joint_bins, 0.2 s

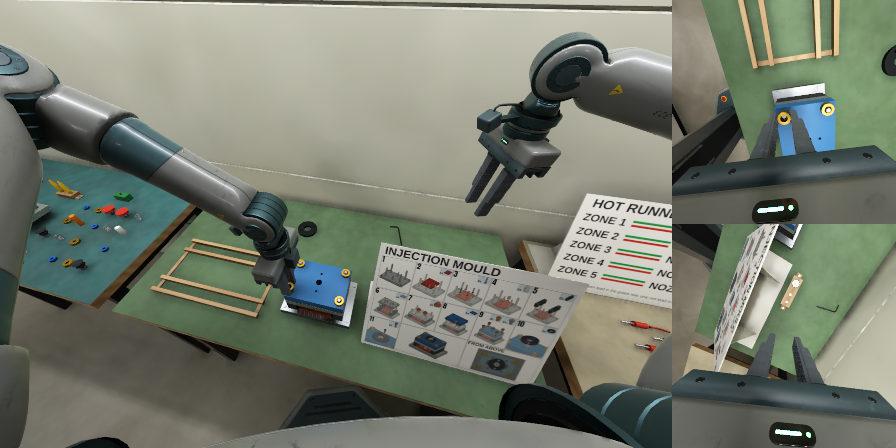R joints 107 67 -90 122 -76 100 -33, 473 -362 1199, 0 0 -100, 100 -1 0, 33. L joints 109 21 -127 131 -96 55 -3, 421 89 996, -1 -1 -100, 94 -33 0, 23. Torso joints 819. Base. Camera 134 -10 1543, 67 -7 -74, -10 -100 0

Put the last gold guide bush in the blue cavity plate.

128 128 128 128 128 128 128 66 127 127 128 128 127 128 129 0 128 128 128 128
